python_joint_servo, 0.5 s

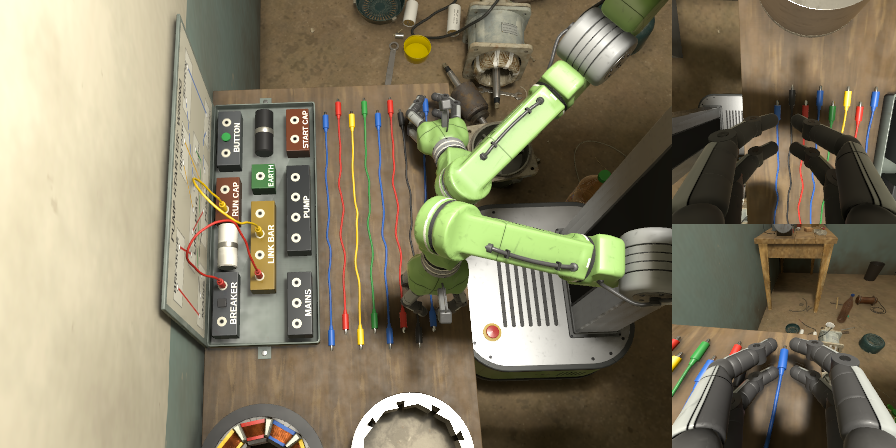R joints -41 -37 73 40 75 141 -24, 345 -210 28, 12 -86 -50, -99 -14 0, 13, tips 18 -14 147, 18 14 147, -18 14 146, -18 -15 146. L joints -9 -49 83 73 116 140 -48, 377 191 98, 0 17 -99, 100 0 0, 13, tips 18 15 147, 18 -14 147, -18 -14 147, -18 15 147. Torso joints 750. Base. Camera 522 465 1274, 1 -33 -94, -100 3 -2
right.servo_j([-0.711, -0.650, 1.268, 0.699, 1.313, 2.457, -0.417])
right.gripper.move(0.013)
right.move_thumb(0.018, -0.014, 0.147)
right.move_index(0.018, 0.014, 0.147)
right.move_middle(-0.018, 0.014, 0.146)
right.move_ring(-0.018, -0.015, 0.146)
left.servo_j([-0.160, -0.849, 1.453, 1.279, 2.021, 2.447, -0.844])
left.gripper.move(0.013)
left.move_thumb(0.018, 0.015, 0.147)
left.move_index(0.018, -0.014, 0.147)
left.move_middle(-0.018, -0.014, 0.147)
left.move_ring(-0.018, 0.015, 0.147)
torso.move(0.750)
base.move(0.000, 0.000, 0.000)

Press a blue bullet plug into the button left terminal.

right.servo_j([-0.789, -0.443, 1.154, 0.411, 1.080, 2.603, -0.410])
right.move_index(0.018, 0.015, 0.147)
right.move_ring(-0.018, -0.014, 0.146)
left.servo_j([-0.162, -0.848, 1.453, 1.278, 2.021, 2.448, -0.844])
left.move_index(0.018, -0.014, 0.146)
